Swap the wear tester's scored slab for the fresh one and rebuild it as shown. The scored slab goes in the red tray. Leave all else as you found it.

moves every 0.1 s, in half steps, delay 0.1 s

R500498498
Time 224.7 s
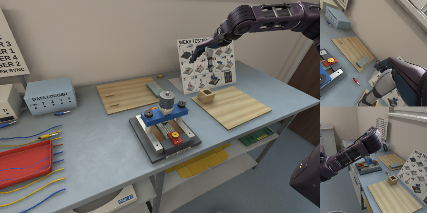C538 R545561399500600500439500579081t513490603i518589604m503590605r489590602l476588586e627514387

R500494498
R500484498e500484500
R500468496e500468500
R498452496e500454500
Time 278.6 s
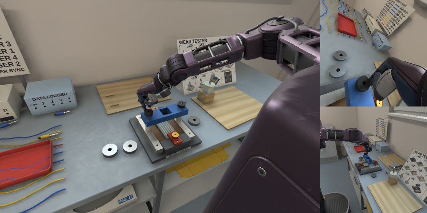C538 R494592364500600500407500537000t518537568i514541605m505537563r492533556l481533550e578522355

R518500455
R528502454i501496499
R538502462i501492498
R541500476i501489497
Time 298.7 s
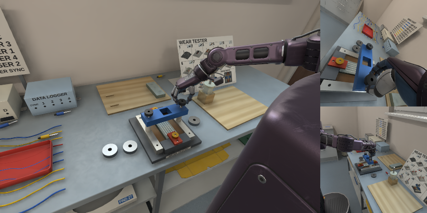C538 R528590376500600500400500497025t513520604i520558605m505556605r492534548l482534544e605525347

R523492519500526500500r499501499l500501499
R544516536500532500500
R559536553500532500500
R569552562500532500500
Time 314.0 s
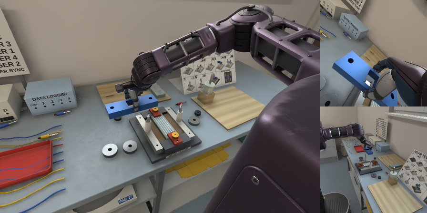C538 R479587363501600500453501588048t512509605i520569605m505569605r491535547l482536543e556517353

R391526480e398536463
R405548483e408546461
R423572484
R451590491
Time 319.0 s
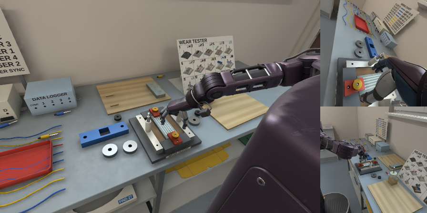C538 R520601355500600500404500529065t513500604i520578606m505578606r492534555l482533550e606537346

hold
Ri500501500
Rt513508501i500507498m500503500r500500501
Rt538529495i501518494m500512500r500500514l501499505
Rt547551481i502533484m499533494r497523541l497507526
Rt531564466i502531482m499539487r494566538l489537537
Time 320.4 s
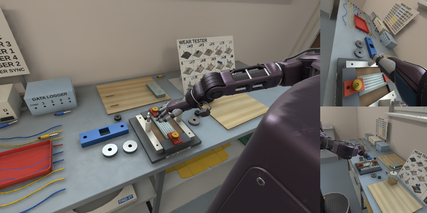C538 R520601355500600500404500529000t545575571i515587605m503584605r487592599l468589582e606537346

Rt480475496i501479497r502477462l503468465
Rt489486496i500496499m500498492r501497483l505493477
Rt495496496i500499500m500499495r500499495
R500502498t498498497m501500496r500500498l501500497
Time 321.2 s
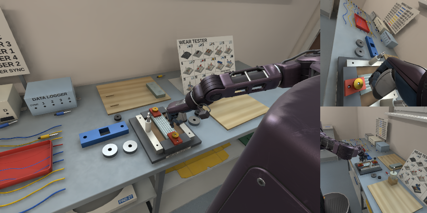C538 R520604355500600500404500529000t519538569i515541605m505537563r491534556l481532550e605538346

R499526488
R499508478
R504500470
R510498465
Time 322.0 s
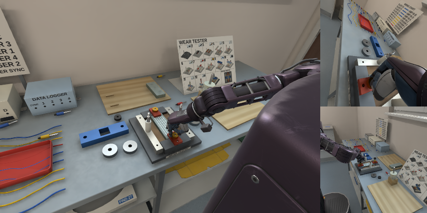C538 R522609348500600500404500528000t518537568i513552607m505537563r491534556l481532550e608543344

R524502503i502486497
R515502519500502500500i501489497
R500500530i501493498
R486500533i499500500
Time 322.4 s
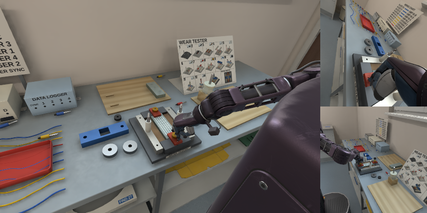C538 R526609347500600500404500529000t518537568i515539604m505537563r491534556l481532550e611542342

R476498531i500502501e475488517
R472498530i498508503e471490518
R467498524i498512505e473496515
R465498512
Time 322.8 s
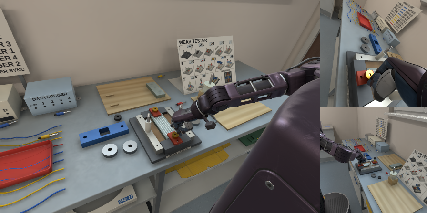C538 R525609353500600500404500529000t518535568i516529600m505537563r491534556l481532550e608540344

R474502493i498512504
R487500483
R504500472i500501500
R512498467i500499500
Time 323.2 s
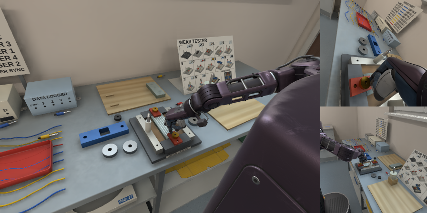C538 R519609353500600500404500529000t518537568i514542605m505537563r491534556l481532550e605541346

R520500463i500499500
R524500463
R528502470i502490497
R529502484i502486496
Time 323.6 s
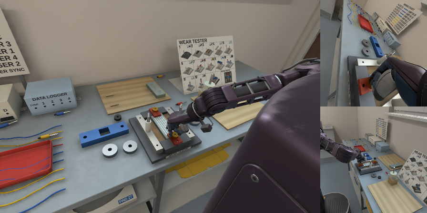C538 R522609348499600500404499529000t518537568i513552607m505537563r491534556l481532550e608542344

R524502503i502484496
R513500519i501490497
R497500526i500498500
R486500531i499502501
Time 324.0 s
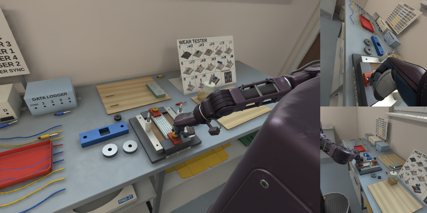C538 R526609347499600500404499529000t518537568i515537604m505537563r491534556l481532550e611542342

R478500531i499502501
R472498534t500501500
R467498526i498508504
R465500512i498511505
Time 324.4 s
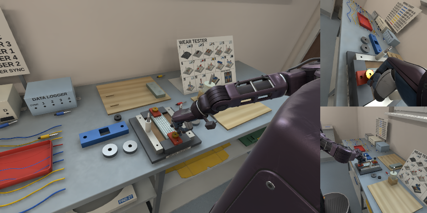C538 R525609353500600500404500529000t518535568i516529600m505537563r491534556l481532550e609541344

R474502493i498510504
R487500481i498509503
R504498472i500503501
R512498467i500499500
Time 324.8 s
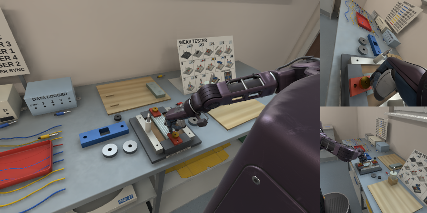C538 R519609353500600500404500529000t518537568i514542605m505537563r491534556l481532550e605542346

R518500465
R522502465i501495499
R528502470i501491498
R529502484i502488497
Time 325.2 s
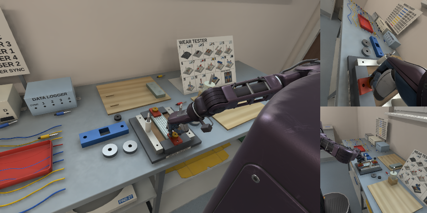C538 R522609348499600500404499529000t518537568i513552607m505537563r491534556l481532550e608543344

R524502503i501486497
R513502519i501489497e504484502
R500502530i501493497e494488506
R486500533i500497499e485492511
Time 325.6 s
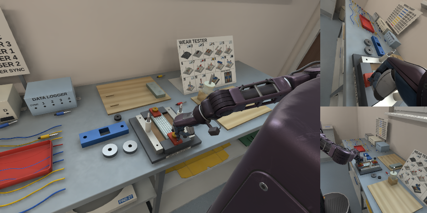C538 R526609347499600500404499529000t518537568i515540604m505537563r491534556l481532550e611542342

R478498531i500501500e479494513
R472498532i499504502
R469500524
R469502514i498511506
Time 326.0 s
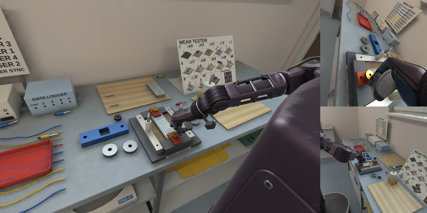C538 R524609352500600500404500529000t518536568i517527598m505537563r491534556l481532550e608540344

R474502495
R483502481i498511505
R498500470i498509503
R512498465
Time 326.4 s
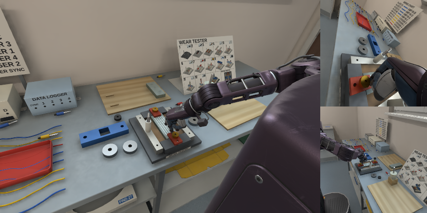C538 R520609353500600500404500529000t518537568i515539604m505537563r491534556l481532550e605541346

R520498463
R524500465i500497499
R527502473i501492498
R527502485i502487497
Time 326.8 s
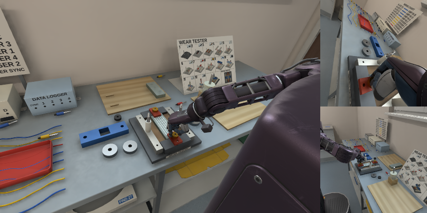C538 R522609347499600500404499529000t518537568i512554608m505537563r491534556l481532550e608542344

R522502501i502484497
R515502517i502485496
R502500534i501488496
R490500539
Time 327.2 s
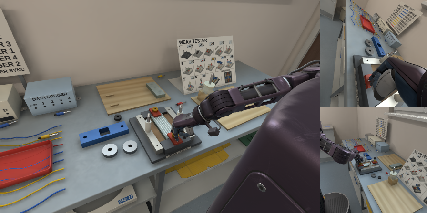C538 R526609346499600500404499529000t518537568i515541605m505537563r491534556l481532550e611542342

R478500537i500499500
R472500534i499505503
R469500526
R467500514
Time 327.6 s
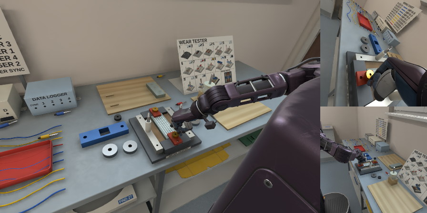C538 R525609352500600500404500529000t518536568i517527599m505537563r491534556l481532550e609541344

Ri498510504
R486500497i498508503
hold
Ri500502501
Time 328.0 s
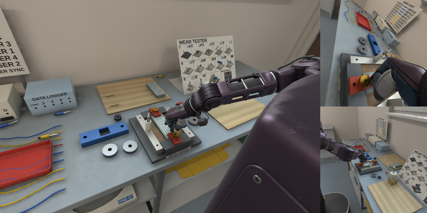C538 R520609354500600500404500529000t518536568i515538604m505537563r491534556l481532550e605541346

R500500500i500501500
R498500496i500501500
R495498488
R499498478
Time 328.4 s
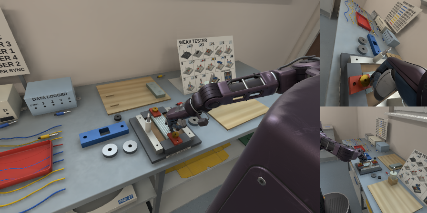C538 R520609354500600500404500529000t518537568i515539604m505537563r491534556l481532550e605541346

R506498468
R514500463i499503501
R522500463
R526502467i501494499
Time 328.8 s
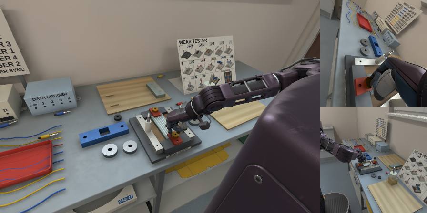C538 R521609350499600500404499529000t518537568i513549607m505537563r491534556l481532550e607542345

R527502477
R526504493i502485497
R521504511i501485497
R509502526i501488497
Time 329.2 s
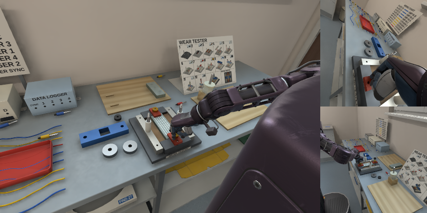C538 R524609345499600500404499528000t518537568i514550607m505537563r491534556l481532550e611543342

R496500536i501490496e489484511
R482500537e479488515
R472498536
R467498528i499503501
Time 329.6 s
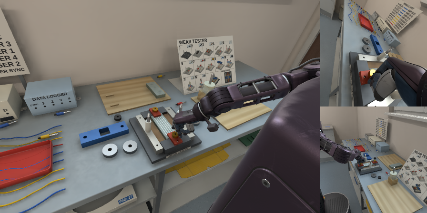C538 R526609350500600500404500529000t518535568i516532601m505537563r491534556l481532550e610541343

R463498518i499504502
R466500502i499504502
R481500489i499504501
R497500476
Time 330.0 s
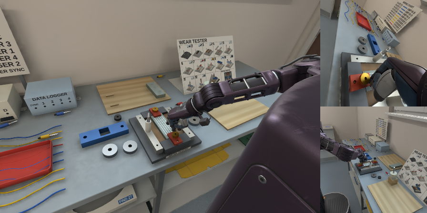C538 R520609355500600500404500529000t518536568i515536603m505537563r491534556l481532550e605541346

R508500468i499503501
R516500463
R524500459i500499500
R528502464
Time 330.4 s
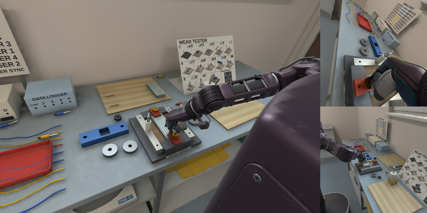C538 R520609351499600500404499529000t518537568i513546606m505537563r491534556l481532550e606542345

R531504476
R528504494i501489497
R517502513i501492497
R501500522
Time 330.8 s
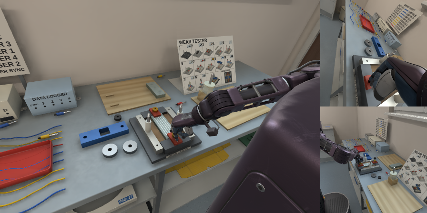C538 R525609345499600500404499529000t518537568i514541605m505537563r491534556l481532550e611542342

R490500529i500498499
R482500531
R476500533i499505503
R472500530
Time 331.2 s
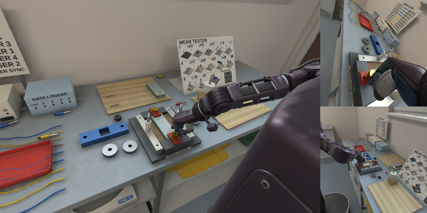C538 R525609350500600500404500529000t518537568i517529599m505537563r491534556l481532550e610541343

R467502518i498510505
R470502502i498509504
R481500487i499506502
R499498476i499503501
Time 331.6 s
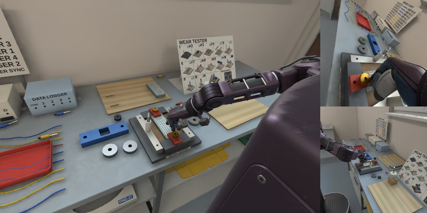C538 R520609354500600499404500529000t518536568i515537603m505537563r491534556l481532550e605541346

R508498470
R516500465i500501500e516500491
R522502463
R528502466i501496499
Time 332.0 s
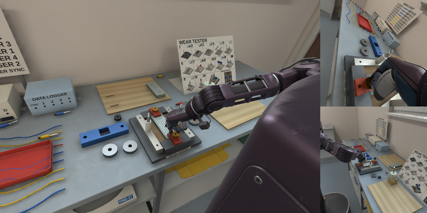C538 R520609350499600500404499529000t518537568i513547606m505537563r491534556l481532550e606542345

R533504478
R528502498i500494498
R515502511i500495498
R499500520i500499500
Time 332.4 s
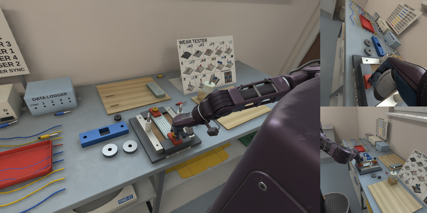C538 R526609346499600500404499529000t518537568i515540605m505537563r491534556l481532550e611542342

R489500527
R482498531i500501501
R476498535
R468500532
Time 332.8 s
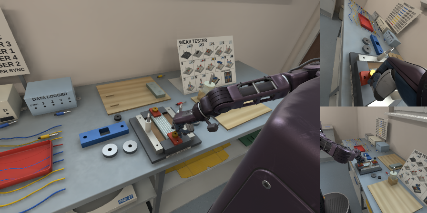C538 R526609350500600500404500529000t518536568i516531601m505537563r491534556l481532550e610541343

R465502518i498510505
R468502502i498512505
R483500487i498510503
R499498478i499503501
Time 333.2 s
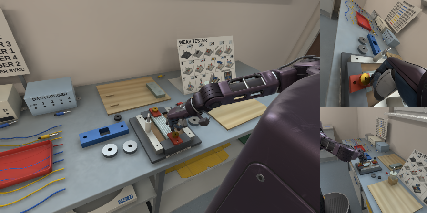C538 R520609354500600499404500529000t518537568i515539604m505537563r491534556l481532550e605541346

R508498468
R514500465i500499500
R520500463i501496499
R528502468i501494499
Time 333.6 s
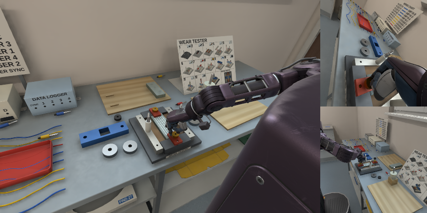C538 R520609350499600500404499529000t518537568i513548607m505537563r491534556l481532550e606542345

R533502476i501491498
R530494490i501491498
R514476497i501493498
R491466513500496498500i500498499
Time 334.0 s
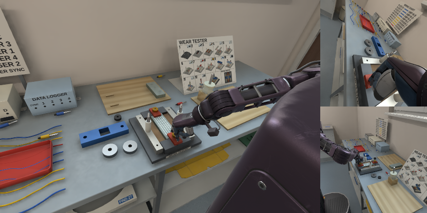C538 R526609345499600500404500529000t518537568i514541605m505537563r491534556l481532550e611542342

R472462538500490498500e477464521
R457470562500486498500
R448478581500486500500
R445490589500488500500
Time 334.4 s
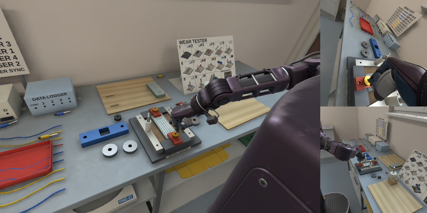C538 R522602351500600500403500524000t518537568i515538604m505537563r491534556l481532550e608537345

R445494591500488500500
R443496591502488500500
R443496591502488502500
R443498589502488502500
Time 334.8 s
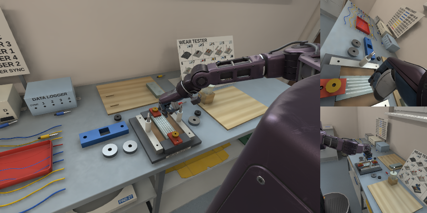C538 R512601369501600499401501516000t518537568i515538604m505537563r491534556l481532550e595534351

R445502589500488500500
R452508577502488500500
R465518556502488500500
R480520529502490500500
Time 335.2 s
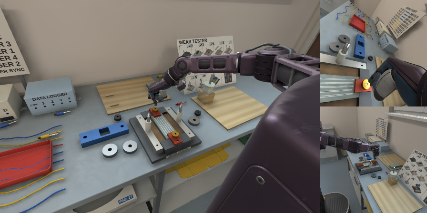C538 R502601386500600499400500508000t518537568i515538604m505537563r491534556l481532550e579539354

R493512510
hold
hold
hold
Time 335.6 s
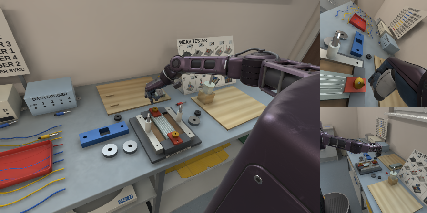C538 R499604390500600500400500503000t518537568i515538604m505537563r491534556l481532550e573542353

hold
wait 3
R500512496
R500524496
R500530498
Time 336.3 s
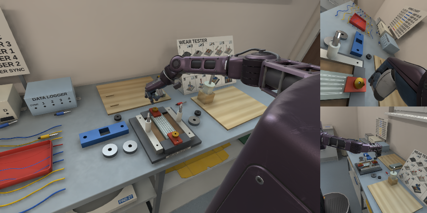C538 R499604390500600500400500503000t518537568i515538604m505537563r491534556l481532550e573543353

R500524498
R501514488e502498502
R505506478e518492501
R512498471e528490502
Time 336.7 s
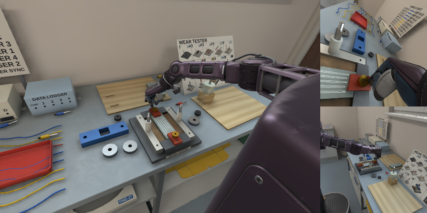C538 R499610390500600500400500503000t518537568i515538604m505537563r491534556l481532550e572545353

R520498467i500502501e538492500
R528500464i500501501
R534502468
R537502480i501494499
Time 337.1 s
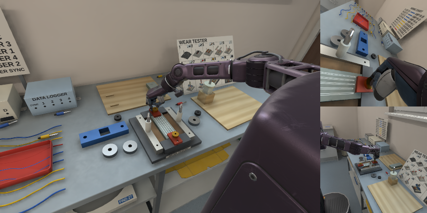C538 R501609385500600500400500503000t518537568i513549607m505537563r491534556l481532550e578543353

R534502494i501490498
R523502511i501490497
R507502522i500492498
R489500525i500496499
